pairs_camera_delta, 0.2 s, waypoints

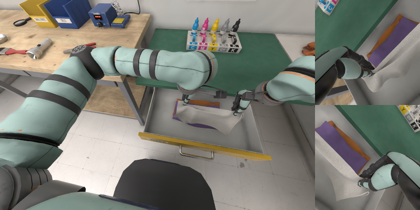R 291 23 392, -3 77 64, 19 -63 75, 0, tips 13 31 105, 18 41 105, 2 38 105. L 111 -3 418, -4 76 65, -24 63 -74, 0, tips 10 -46 102, 19 -51 107, 4 -64 104. Base. Head 10 46. Camera 1243, -5 -49 -87

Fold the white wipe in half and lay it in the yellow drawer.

R: position x=-2 y=+32 z=+15 rotation rx=-1.0 ry=+0.0 rz=+0.1 grip=+1 thumb thumb_x=+3 thumb_y=+29 thumb_z=-14 index index_x=-3 index_y=-20 index_z=-10 middle middle_x=+3 middle_y=-8 middle_z=-5 | L: position x=-2 y=+33 z=+14 rotation rx=-1.5 ry=-0.5 rz=+0.3 thumb thumb_x=+6 thumb_y=-22 thumb_z=-12 index index_x=-2 index_y=+22 index_z=-10 middle middle_x=+0 middle_y=+0 middle_z=+0 | base forward=+0 left=+0 turn_left=+0.0
